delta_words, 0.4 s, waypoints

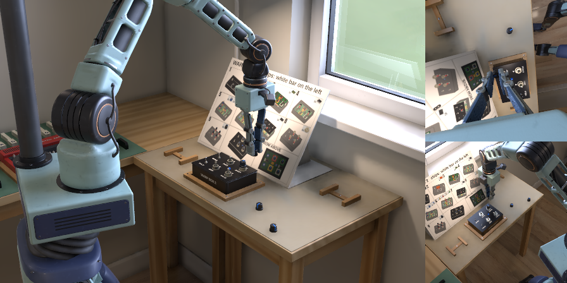R 113 720 1590, 1 100 1, -77 1 -64, 16. Base. Camera 1650, 0 41 91, 100 0 0

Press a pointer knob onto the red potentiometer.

R left 64 down 19 away 51 tipaway 0 close 16 B500500500
